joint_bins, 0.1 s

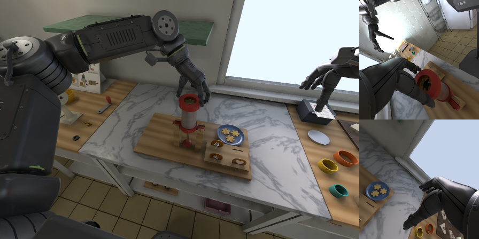R joints 142 57 -122 113 90 -69 54, 508 -240 1139, 0 0 -100, 100 0 0, 81, tips 13 -10 103, 18 89 104, 3 90 105, -11 90 102, -24 88 86. L joints 109 37 -96 88 134 -73 -56, 493 73 1084, 0 0 -100, 23 97 0, 75, tips 14 7 104, 20 -80 107, 5 -81 106, -8 -34 48, -18 -35 43. Torso joints 688. Base. Head 14 46. Camera 133 19 1359, 68 17 -72, 25 -97 0

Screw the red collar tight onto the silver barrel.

128 128 128 128 128 128 128 255 128 128 128 128 128 128 128 128 128 128 128 128 128 128 128 142 135 114 146 112 152 172 242 128 128 128 128 126 127 128 125 128 128 128 129 128 128 129 128 128 128 128 128 128
